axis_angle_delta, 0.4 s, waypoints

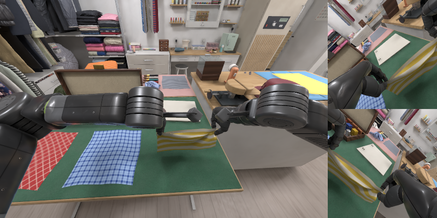R 429 -220 938, -1 0 -100, 99 11 -1, 0, tips 15 37 123, 17 52 123, 7 45 63, -10 43 56, -22 42 51. L 433 -7 937, -1 0 -100, -99 11 1, 0, tips 16 -42 123, 24 -54 126, 6 -52 123, -11 -43 56, -22 -42 51. Base. Head -3 30. Camera 171 -6 1268, 77 -4 -64, -5 -100 1

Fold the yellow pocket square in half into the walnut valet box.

right position: 0.0 0.0 2.2; rotation: -0.53 0.82 -0.19 0.1; thumb: 0.1 1.7 -0.6; index: 0.2 -1.3 -0.6; middle: 0.0 -0.1 0.1; ring: 0.0 0.0 0.0; little: 0.1 -0.1 0.1
left position: 0.0 0.0 2.2; rotation: 0.59 0.72 0.37 0.1; thumb: 0.1 -1.4 -0.5; index: -0.3 1.1 -0.4; middle: 0.0 0.5 -0.3; ring: 0.0 0.0 0.0; little: 0.0 0.0 0.0
base: 0.0 0.0 0.0
